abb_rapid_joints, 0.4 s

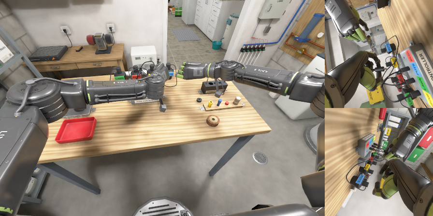R joints 93 51 -107 81 -8 21 23, 662 -194 135, 89 19 -41, -19 98 5, 15, tips 17 26 106, 17 68 108, 6 44 74, -10 40 66, -22 40 59. L joints 89 9 -101 85 14 -64 21, 646 -42 140, 80 44 -41, -49 87 -4, 1, tips 17 -35 105, 24 -58 107, 6 -45 62, -10 -43 55, -22 -42 51. Torso joints 397. Base. Camera 102 -14 504, 67 -9 -74, -13 -99 0
T_ROB_R: MoveAbsJ [92.6,50.9,-106.8,81.4,-7.5,20.6,22.9], vmax, fine, tool0;
T_ROB_R: g_MoveTo 15.0;
T_ROB_R: Set_thumb [17.2,26.0,106.4];
T_ROB_R: Set_index [17.2,68.3,107.6];
T_ROB_R: Set_middle [6.2,43.6,74.3];
T_ROB_R: Set_ring [-9.8,40.0,66.2];
T_ROB_R: Set_little [-21.7,39.6,59.1];
T_ROB_L: MoveAbsJ [89.1,8.5,-100.8,85.5,14.0,-64.4,21.2], vmax, fine, tool0;
T_ROB_L: g_MoveTo 1.1;
T_ROB_L: Set_thumb [16.9,-35.2,104.6];
T_ROB_L: Set_index [23.5,-57.7,106.8];
T_ROB_L: Set_middle [6.2,-44.9,62.1];
T_ROB_L: Set_ring [-10.1,-43.2,55.3];
T_ROB_L: Set_little [-21.9,-41.7,50.7];
Set_torso [397.0];
Set_base [0.0,0.0,0.0];

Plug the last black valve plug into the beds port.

T_ROB_R: MoveAbsJ [89.8,50.5,-103.0,76.1,-11.1,27.6,23.6], vmax, fine, tool0;
T_ROB_R: g_MoveTo 15.1;
T_ROB_R: Set_thumb [17.2,25.6,106.2];
T_ROB_R: Set_index [16.9,68.7,107.5];
T_ROB_R: Set_middle [6.3,43.8,74.5];
T_ROB_R: Set_ring [-9.9,40.0,66.6];
T_ROB_R: Set_little [-21.6,39.6,59.1];
T_ROB_L: MoveAbsJ [83.7,4.0,-102.8,76.7,8.7,-63.1,24.6], vmax, fine, tool0;
T_ROB_L: g_MoveTo 0.0;
T_ROB_L: Set_thumb [21.2,-53.3,94.0];
T_ROB_L: Set_index [22.4,-40.6,95.0];
T_ROB_L: Set_middle [6.1,-45.6,61.4];
T_ROB_L: Set_ring [-10.3,-43.4,54.4];
T_ROB_L: Set_little [-22.3,-42.6,50.8];
Set_base [0.0,-0.1,0.0];
